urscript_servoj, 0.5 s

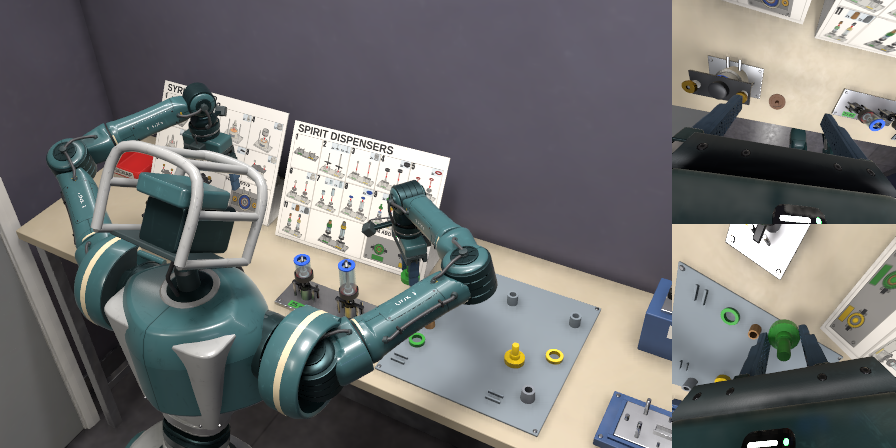R joints 102 32 -106 87 -80 82 -82, 512 -156 988, 0 -1 -100, 70 71 -1, 41. L joints 122 57 -108 92 -73 99 -147, 467 333 1121, 0 0 -100, 0 -100 0, 110. Torso joints 410. Base. Camera -631 -781 2175, 64 45 -62, 53 -85 -7
servoj([1.7794, 0.5647, -1.8414, 1.5250, -1.3909, 1.4359, -1.4372]) # right
rq_move(160) # right
servoj([2.1257, 0.9989, -1.8781, 1.6018, -1.2730, 1.7273, -2.5596]) # left
rq_move(0) # left
set_torso([0.410])
set_base([0.000, 0.000, 0.0000])

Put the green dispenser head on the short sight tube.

servoj([1.7842, 0.3435, -1.7552, 1.5057, -1.3645, 1.4779, -1.5938]) # right
rq_move(174) # right
